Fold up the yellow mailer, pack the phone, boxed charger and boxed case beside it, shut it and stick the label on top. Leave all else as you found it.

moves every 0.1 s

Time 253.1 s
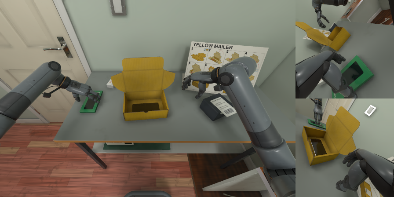C547 R560600356494600506438492578060t517509624i527585625m506585625r484585621e606601265 L417626368503599514400503500096t517512622i529395624m506393625r487460566e391575276 E500547

L500496518484500502500
L501497514488500502500
L501499506494500501500
L499500500
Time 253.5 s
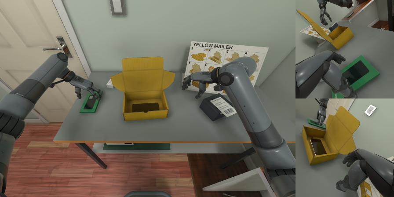C547 R560600356494600506438492578060t517509624i527585625m506585625r484585621e606601265 L418625372501600499400501500096t517512622i529395624m506393625r487460566e401572289 E500547

hold
hold
hold
hold
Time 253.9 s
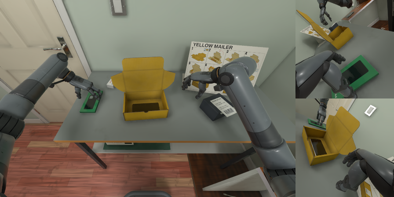C547 R560600356494600506438492578060t517509624i527585625m506585625r484585621e606601265 L418625372501600499400501500096t517512622i529395624m506393625r487460566e401572290 E500547

L501500501
hold
L500499500
hold
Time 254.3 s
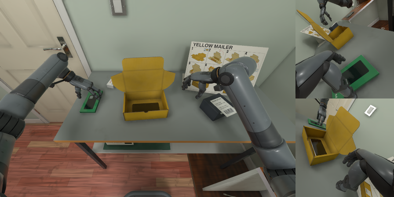C547 R560600356494600506438492578060t517509624i527585625m506585625r484585621e606601265 L418625373501600500400501500096t517512622i529395624m506393625r487460566e402572290 E500547

hold
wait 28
L501509500
L502518500
L502519500
